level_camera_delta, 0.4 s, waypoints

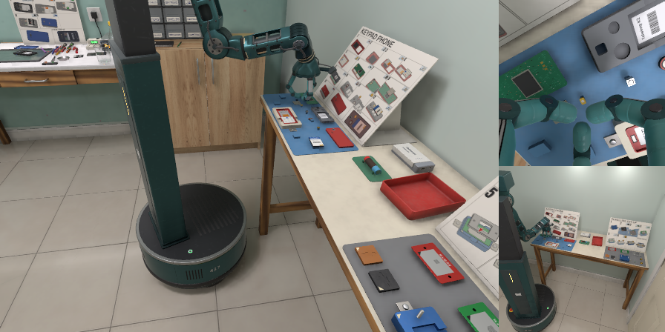R 212 450 1052, 0 100 0, -72 0 -69, 12, tips 0 -15 136, 12 7 136, -12 7 136. Base. Camera 482, 1 59 81, 100 -2 0

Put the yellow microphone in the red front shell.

R500524499500507500501t500500500i501501501m499501501 B500500500
